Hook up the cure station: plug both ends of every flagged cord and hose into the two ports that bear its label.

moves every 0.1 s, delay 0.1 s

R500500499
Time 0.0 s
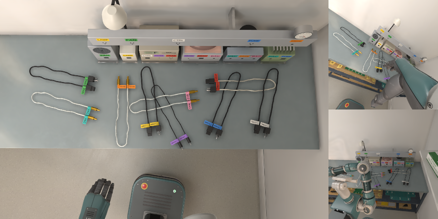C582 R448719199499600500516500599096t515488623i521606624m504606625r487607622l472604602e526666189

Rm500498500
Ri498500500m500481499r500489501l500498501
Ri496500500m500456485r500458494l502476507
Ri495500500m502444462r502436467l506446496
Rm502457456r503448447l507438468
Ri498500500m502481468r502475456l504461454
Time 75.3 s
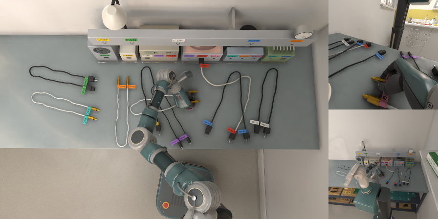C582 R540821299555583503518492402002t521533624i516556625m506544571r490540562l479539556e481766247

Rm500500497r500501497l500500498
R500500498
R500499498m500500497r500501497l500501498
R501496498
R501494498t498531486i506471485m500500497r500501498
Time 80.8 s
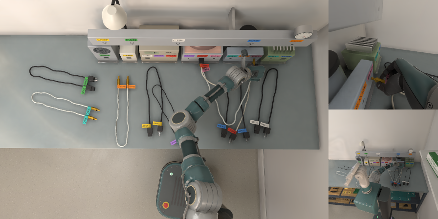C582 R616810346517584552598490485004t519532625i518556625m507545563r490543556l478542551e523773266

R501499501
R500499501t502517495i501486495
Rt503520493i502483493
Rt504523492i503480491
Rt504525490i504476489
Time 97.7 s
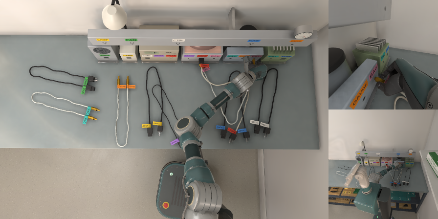C582 R617811349504579561599491505003t519532624i516556626m507545563r490543556l478542551e529780261

R500499498t500499500i500501500
Rt500499500i500501500
Rt500499500i500502500
Rt500498500i500502500
Rt499495499i499506499m500499502r500499501l500499501
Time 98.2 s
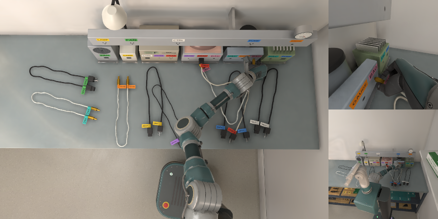C582 R617811349504579561599491506007t519530624i516559626m507545563r490543556l478542551e529780260

Rt498490500i499512499m500501504r500499502
Rt497493500i499510499m499500505r500498506l501498505
Rt498498501i500506500m499500503r500499504l501499504
R500499499500500499500t498502500i500501500m500497505r500499507l501499506
R499499499497499494500m500499505
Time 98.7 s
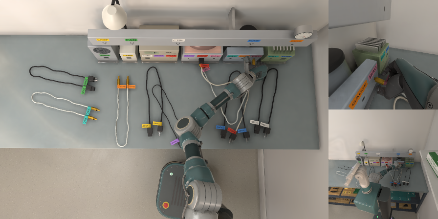C582 R617811349504579561599491505021t516521624i515570625m506545568r490541560l479540555e529780260

R497499498495498488500m500500505r500499505l500499504
R496499498494498484500m500500502r500500502l500500502
R497499499494498483500m500500502r500500501l500500501
R497500499495499483500
R497500498495499483500
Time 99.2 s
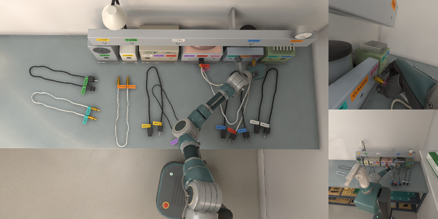C582 R617811348519581555595471510018t515524624i515570625m506543573r490541566l479539559e527782258

R496500495495499483500
R496499492496500484500t500502500i500497500
R496500489497500485500t500504499i500496499
R497500489497500486500t501514497i502486497m500500498r500500498l500500498
R499500492498500491500t499500500i500499500m500500501r500499500l501500500
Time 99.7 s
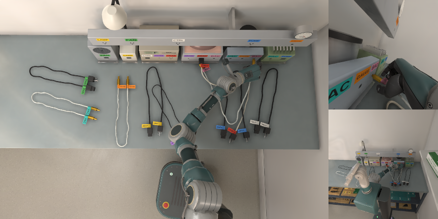C582 R615811346543576548582445514015t515525624i515568625m506543574r490541566l479539559e523786252

R500499496500500497500t501509498i501491498m500500499r500500499l500500499
Rt499495502i498506502m500500501r500500501l500500501
Ri499504501
hold
hold
